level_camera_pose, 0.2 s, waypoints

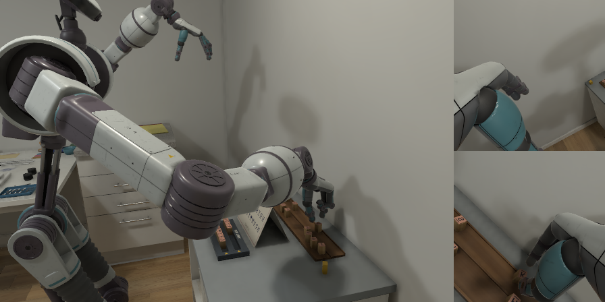R 285 548 1004, 3 100 1, 87 -3 49, 11, tips 22 36 153, 23 81 155, 9 54 93. L -152 36 1559, 0 100 0, -97 0 -22, 119, tips 21 14 152, 30 -130 154, 6 -130 154. Base. Camera 619, -1 30 95, 100 3 0
R571637501503600501587497549011t500500500i500500500m500500500 L462509640500600500403500478119t500500500i500500500m500500500 B500500500

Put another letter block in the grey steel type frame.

R572641502502600502586497550011i500499500
